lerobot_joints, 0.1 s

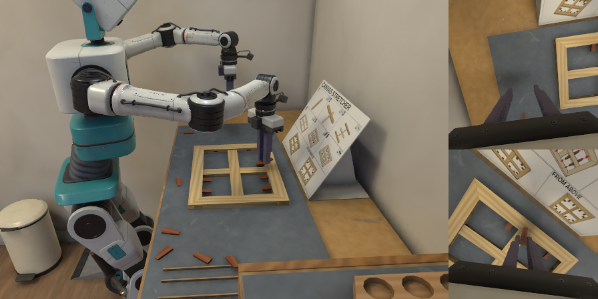R joints 83 33 -85 77 -96 89 27, 550 -205 69, 0 0 -100, 28 -96 0, 19. L joints 100 29 -98 78 100 -89 35, 540 160 153, 0 0 -100, -23 -97 0, 58. Torso joints 362. Base. Camera 162 -1144 613, 23 86 -45, 96 -27 -3
{"right_j1.pos": 82.8, "right_j2.pos": 33.5, "right_j3.pos": -85.4, "right_j4.pos": 76.9, "right_j5.pos": -96.1, "right_j6.pos": 89.3, "right_j7.pos": 27.2, "right_grip.pos": 15, "left_j1.pos": 100.4, "left_j2.pos": 28.8, "left_j3.pos": -98.1, "left_j4.pos": 78.4, "left_j5.pos": 99.5, "left_j6.pos": -88.8, "left_j7.pos": 35.4, "left_grip.pos": 45, "t1.pos": 362.0, "forward.pos": 0.0, "left.pos": 0.0, "turn_left.pos": 0.0}

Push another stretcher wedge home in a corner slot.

{"right_j1.pos": 82.7, "right_j2.pos": 26.6, "right_j3.pos": -85.1, "right_j4.pos": 75.0, "right_j5.pos": -96.8, "right_j6.pos": 89.9, "right_j7.pos": 44.6, "right_grip.pos": 12, "left_j1.pos": 100.4, "left_j2.pos": 28.8, "left_j3.pos": -98.1, "left_j4.pos": 78.4, "left_j5.pos": 99.5, "left_j6.pos": -88.8, "left_j7.pos": 35.3, "left_grip.pos": 45, "t1.pos": 362.0, "forward.pos": -0.3, "left.pos": 0.0, "turn_left.pos": 0.0}
